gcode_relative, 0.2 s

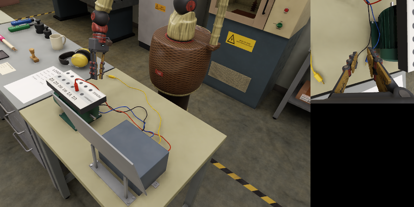R 555 -121 118, 36 27 -89, 93 -4 37, 30. Camera 1095 699 757, -60 -47 -65, -67 74 7

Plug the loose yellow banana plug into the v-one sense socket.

G91 G1 X-44.1 Y-19.7 Z-20.5 A-11.7 B3.3 C6.7 S29.7
